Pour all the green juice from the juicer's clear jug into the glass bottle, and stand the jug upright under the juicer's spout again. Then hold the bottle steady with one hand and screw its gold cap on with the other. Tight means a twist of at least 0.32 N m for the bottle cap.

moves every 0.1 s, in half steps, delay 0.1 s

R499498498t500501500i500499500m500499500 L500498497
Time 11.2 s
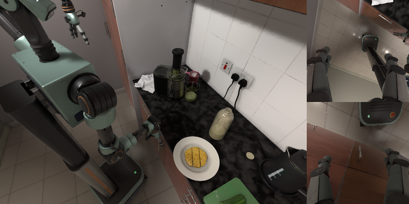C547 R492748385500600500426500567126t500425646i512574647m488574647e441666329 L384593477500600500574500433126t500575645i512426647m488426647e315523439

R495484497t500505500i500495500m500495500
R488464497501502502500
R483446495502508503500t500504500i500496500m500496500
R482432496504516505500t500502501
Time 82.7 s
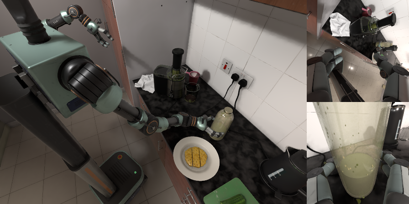C547 R593695376597514479479500402082t500449646i512548647m488548646e483641350 L422605489566575490561439449076t500547645i512454647m488454647e310586477

hold
hold
hold
hold
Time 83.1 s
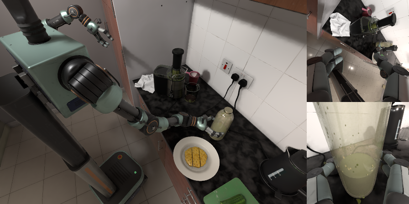C547 R593695376597514479479500402082t500449645i512548647m488548646e483641350 L422605489566575490561439449076t500547645i512454647m488454647e310586477

hold
hold
R496498498
R496490498 L498498497
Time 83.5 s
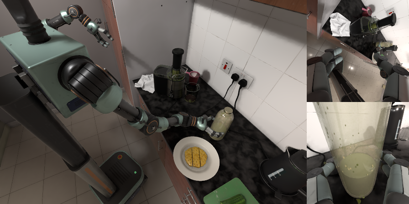C547 R593695376597514479479500402082t500449645i512548647m488548646e483641350 L422605489566575490561439449076t500547645i512454647m488454647e310586477

R494478499
R492466503500498497500
R490456510498496494500
R479454519497492492500t500533496i500473497m500473497
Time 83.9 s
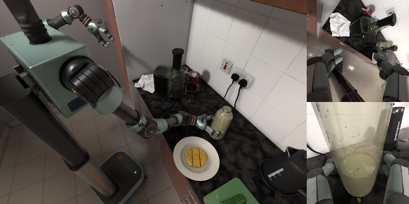C547 R592691377597513480480499402082t500449645i512548647m488548646e480644346 L423605489566575490561439449076t500547645i512454647m488454647e310586477

R470456526494488492500
R458464533493484491500
R449468542490478490500
R440476547488470491500
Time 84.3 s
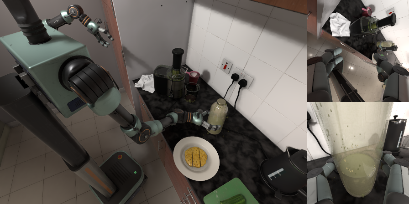C547 R585685383599508489489496401082t500449645i512548647m488548646e474646342 L422605489566575490561439449076t500547645i512454647m488454647e310586477

R436478548488466491500
R438484544487466493500
R441484541488464494500
R441488538486462495500
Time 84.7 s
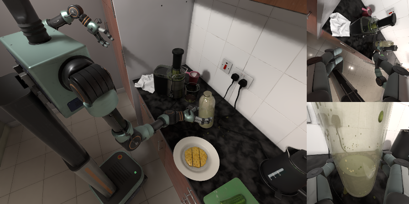C547 R573682394599503513513486402082t500449645i512548647m488548646e463649336 L422605489566575490561439449076t500547645i512454647m488454647e310586477

R444488536488464497500
R446490535486464498500
R449490532486464498500
R452490530487464500500
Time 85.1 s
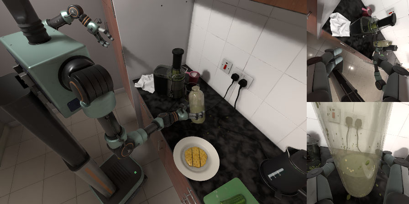C547 R559681404591505541541474412082t500449645i512548647m488548647e454649326 L422605489566575490561439449076t500547645i512454647m488454647e310586477

R452490530487464503500
R451490528486464501500
R454490526486464501500 L495498497494494499500
R454490526485464504500 L495498497470466503500
